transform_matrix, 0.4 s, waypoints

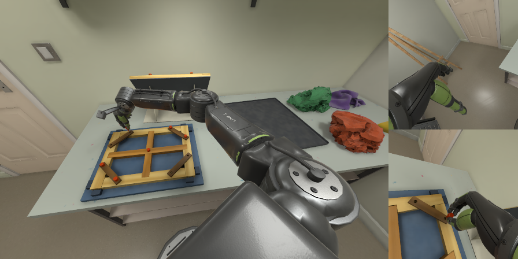R 677 -77 90, 0 0 -100, 97 25 0, 7, tips 15 36 124, 24 59 125, 7 58 125, -10 43 56, -22 41 51. L 299 450 421, 0 -1 -100, -82 -57 0, 96, tips 15 12 123, 21 -106 124, 4 -106 125, -13 -107 122, -28 -104 102. Base. Head -38 45. Camera 86 -48 547, 55 -44 -71, -62 -78 0
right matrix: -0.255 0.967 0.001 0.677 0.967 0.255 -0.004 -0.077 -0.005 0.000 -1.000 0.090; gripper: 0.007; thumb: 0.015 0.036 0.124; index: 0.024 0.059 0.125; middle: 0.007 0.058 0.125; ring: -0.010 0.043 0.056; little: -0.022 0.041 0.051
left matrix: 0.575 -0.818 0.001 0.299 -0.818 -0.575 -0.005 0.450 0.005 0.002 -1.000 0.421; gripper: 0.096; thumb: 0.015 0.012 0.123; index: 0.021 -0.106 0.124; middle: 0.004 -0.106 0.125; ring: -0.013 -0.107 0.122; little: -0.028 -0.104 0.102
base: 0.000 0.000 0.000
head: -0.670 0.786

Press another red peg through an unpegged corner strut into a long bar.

right matrix: -0.255 0.967 0.001 0.675 0.967 0.255 -0.004 -0.080 -0.004 0.000 -1.000 0.076; gripper: 0.000; thumb: 0.016 0.057 0.115; index: 0.021 0.048 0.121; middle: 0.006 0.047 0.119; ring: -0.010 0.042 0.056; little: -0.021 0.041 0.052
left matrix: 0.575 -0.818 0.002 0.299 -0.818 -0.575 -0.004 0.450 0.004 0.000 -1.000 0.421
